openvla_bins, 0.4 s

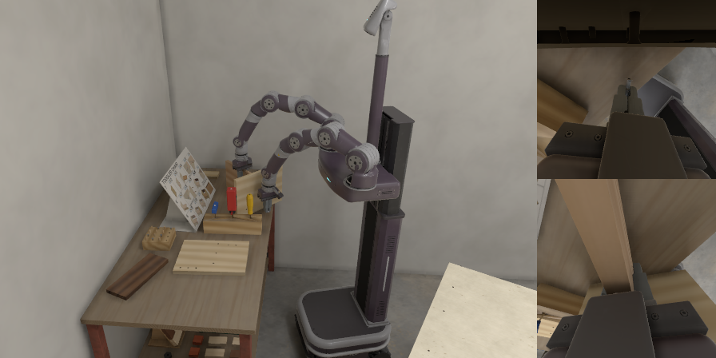R -133 8 2243, 4 91 41, 76 -29 57, 22. L -8 151 2140, -5 84 54, 87 -22 44, 5. Base. Camera 1908, 0 -89 -45

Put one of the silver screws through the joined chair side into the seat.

128 128 128 128 128 128 0 133 133 118 127 108 116 1 128 128 128
